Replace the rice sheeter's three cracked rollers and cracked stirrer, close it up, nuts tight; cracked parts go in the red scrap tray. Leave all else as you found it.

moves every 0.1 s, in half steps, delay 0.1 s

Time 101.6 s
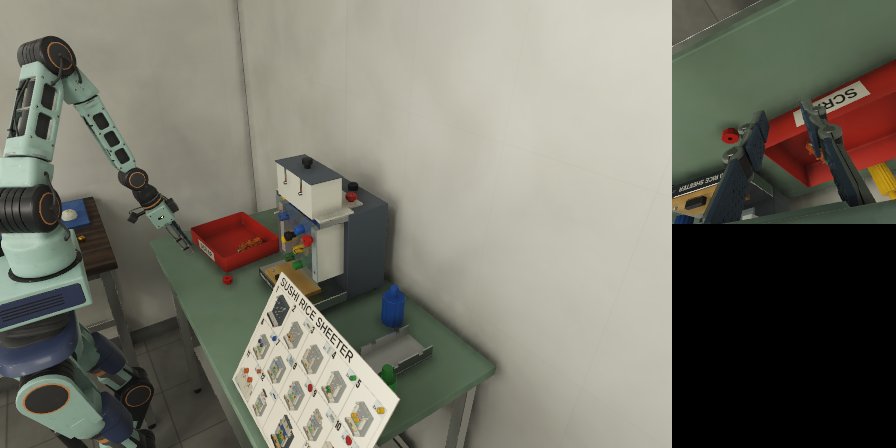C529 R377685554535592519458497591041e327539523

B499508500
hold
hold
hold
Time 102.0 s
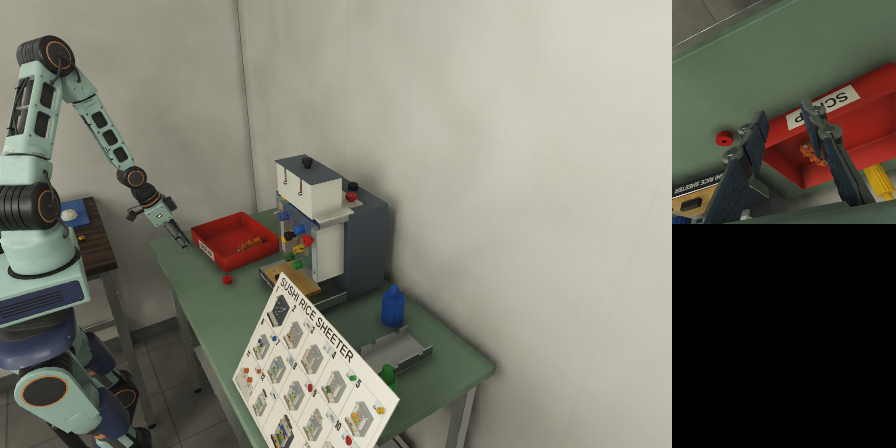C529 R376685556535592519458497591041e326539525

R506494498504508505500
R514488495507518510500
R528478487513536518500
R540470483517552527500
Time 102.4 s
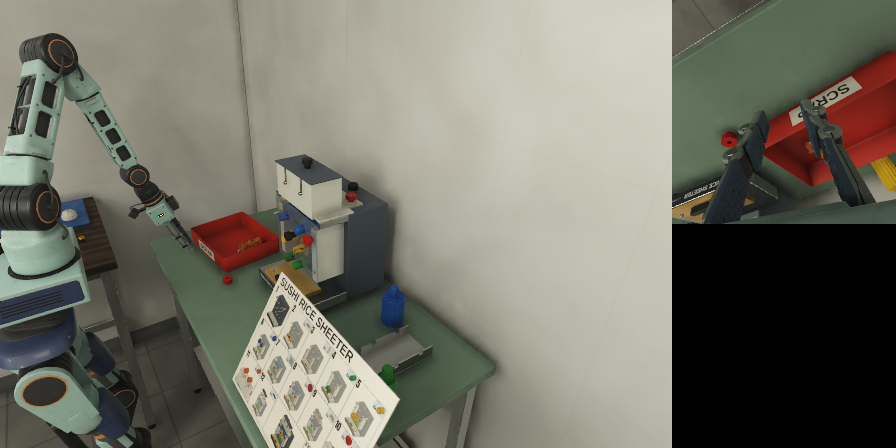C529 R379683554531593519472489595041e333536520

R547464480521564532500
R552464479523572535500
R550464480523578535500
R550468480521578535500
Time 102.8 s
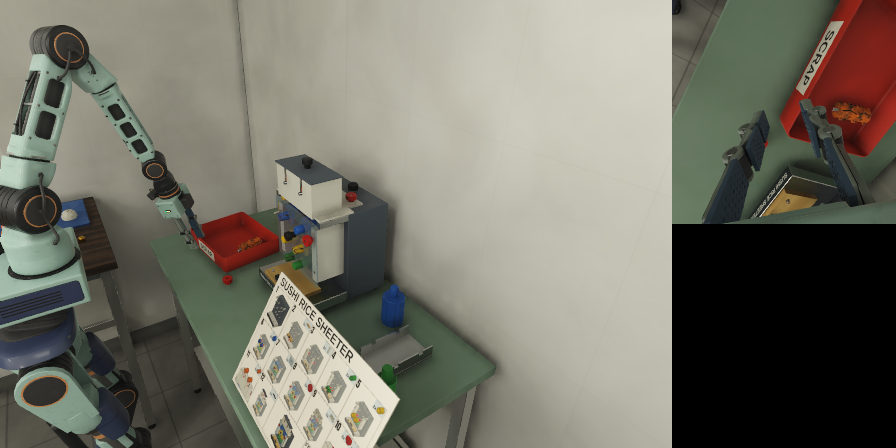C529 R390675550518596522528473592041e347530506

R550470480521582535500
R552474479522584533500
R551476478521586532500
R548480477519586533500
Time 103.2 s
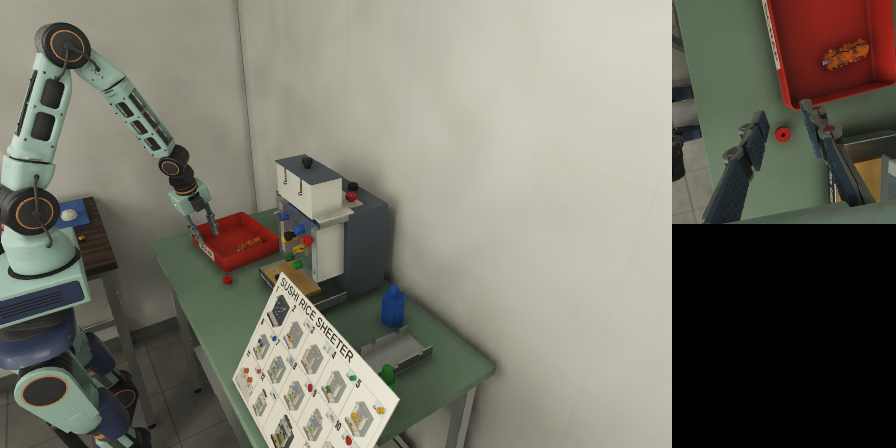C529 R400669545510595530582476552041e353529500

R546484478518586531500
R545486477518586531500
R542488476521584532500
R542488476523582531500
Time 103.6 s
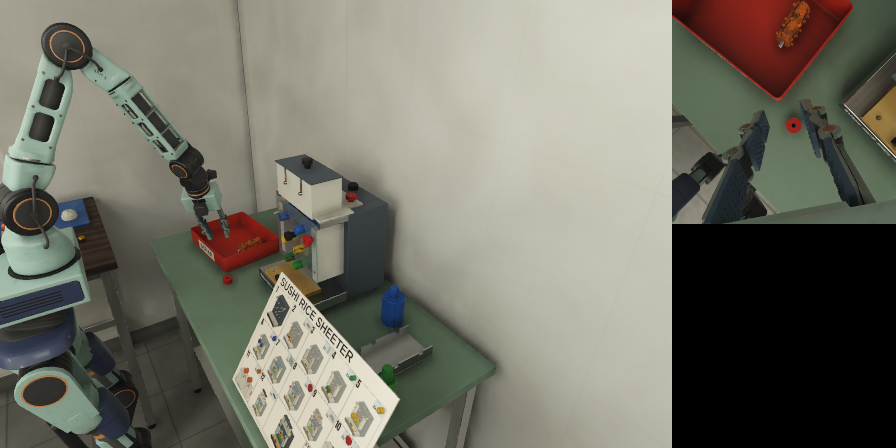C529 R410666540508592538599496488041e357529497

R541490475523580531500
R538492474524578532500
R537494473524576532500
R537494473525576534500
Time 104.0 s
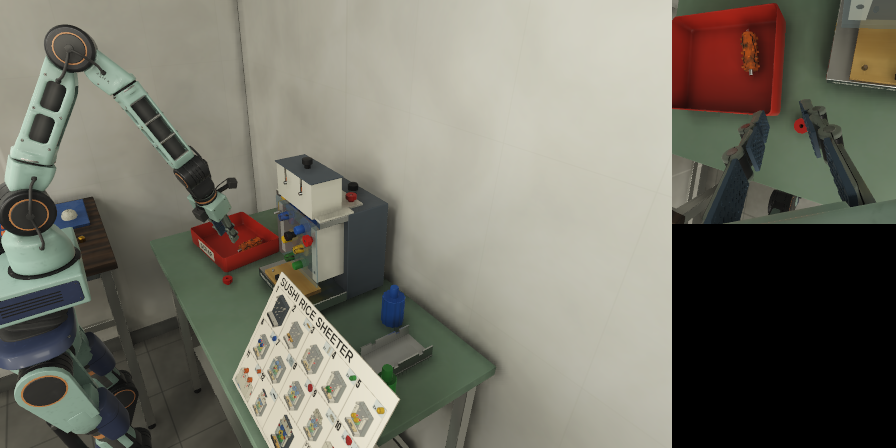C529 R418664535512587547578521441041e360530495

R537496473528574534500
R536496471529572533500e526510491
R533496471529568533500
R531494472531566535500
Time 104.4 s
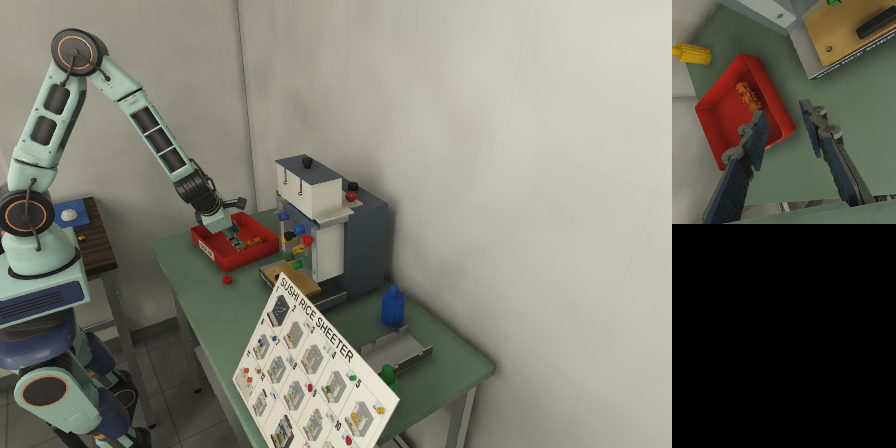C529 R426663528520579558522554419041e367532492

R533494471532564536500
R533496471536562538500
R531496472538562539500
R532494469538560539500
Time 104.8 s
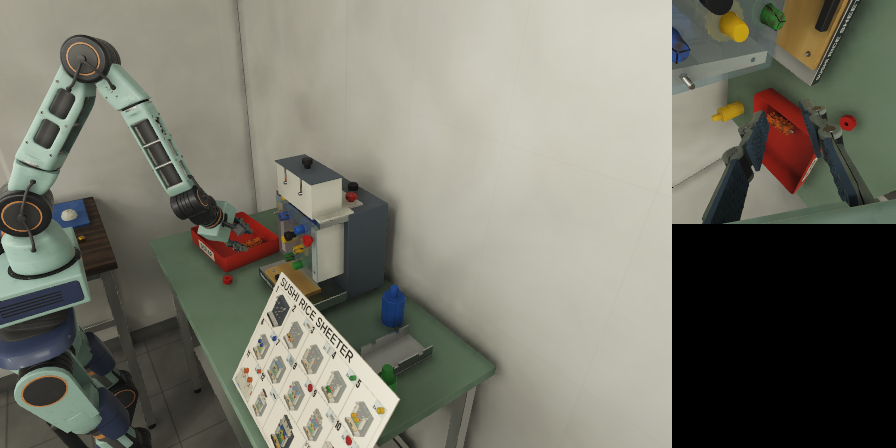C529 R433662522528570566468572438041e374535487

R531494467540558540500
R532494469542556541500
R530494470544552540500
R529494469545552541500
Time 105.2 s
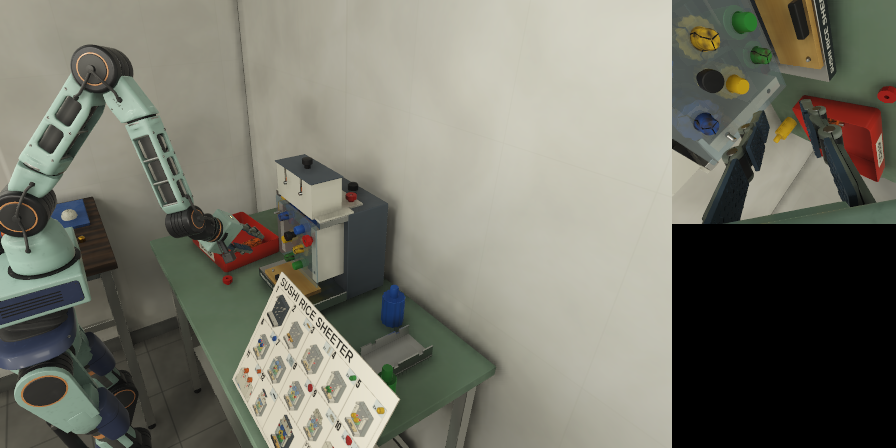C529 R440661515538558572429568483041e382540481

R529494469546550543500
R529492471548546542500
R529492471551544542500
R529492471552544544500
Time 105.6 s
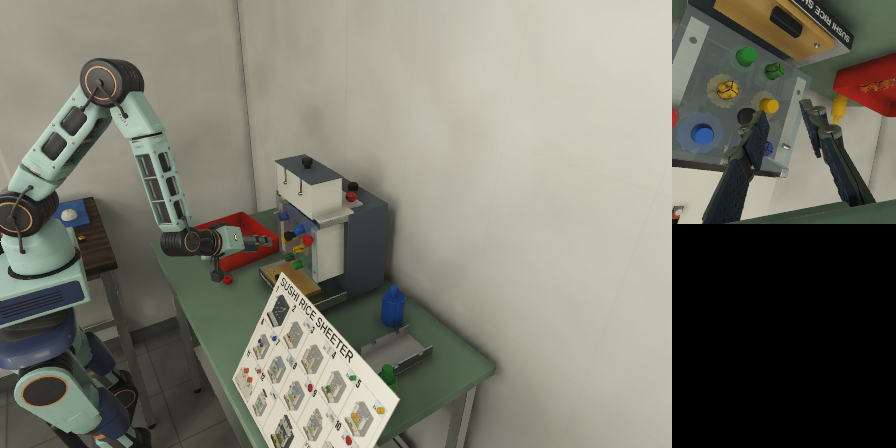C529 R446659509548545575414539532041e389545473

R529492471554542542500e528528467
R527492473554538542500
R525492474556536543500
R525490474558536542500
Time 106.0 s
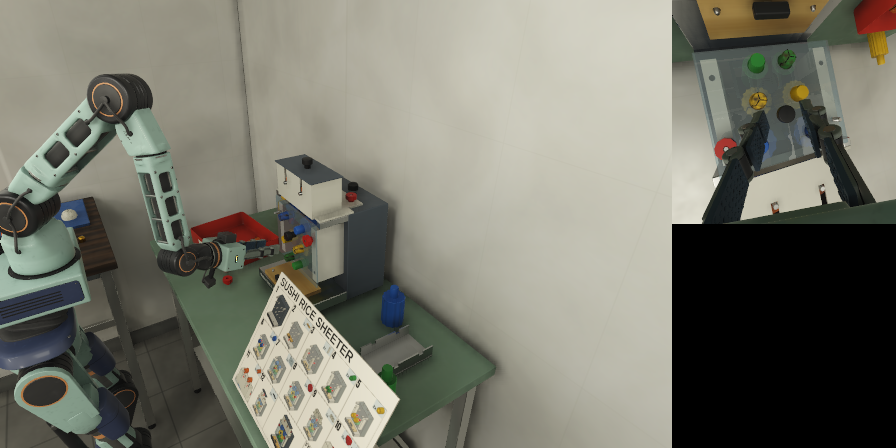C529 R451657504557533575421498561041e393549467

R524490475560534540500
R523490478561530542500
R525492479562528541500
R525492479564528540500
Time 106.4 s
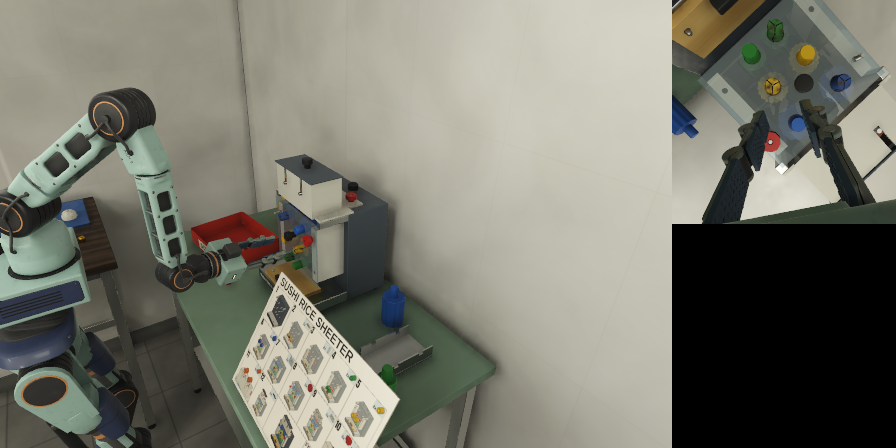C529 R457655499567519571446447565041e397555458

R523490481564528540500
R521490482566526539500
R521490487566524536500
R522492489562522534500
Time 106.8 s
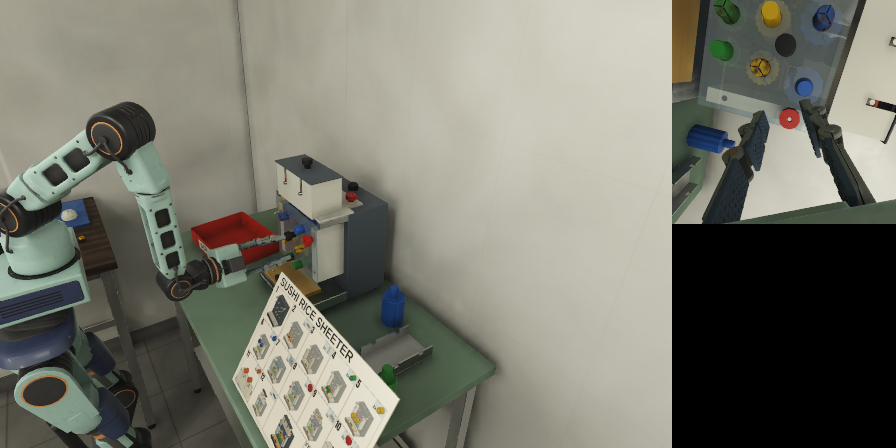C529 R462653495577507563479410537041e399560449

R521494495553518528500e506518481
R520494500541512519500
R518498504524506512500
R512500503512504506500
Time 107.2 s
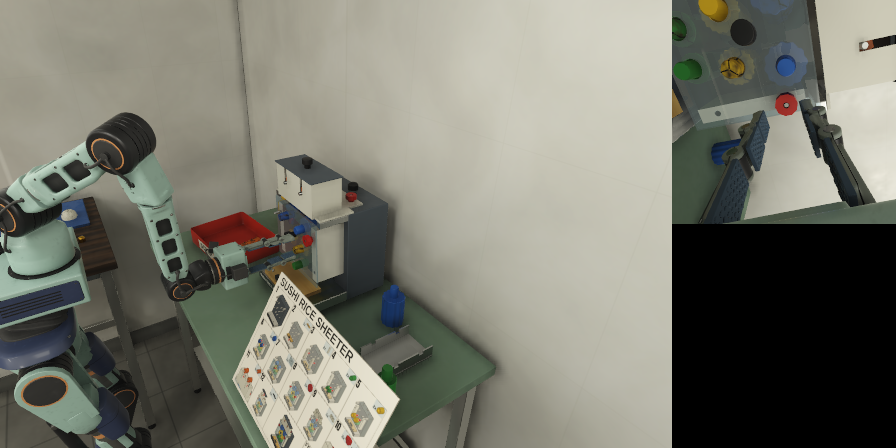C529 R467652494584501555500400502041e400565443

R507498502
hold
hold
hold
R502500503
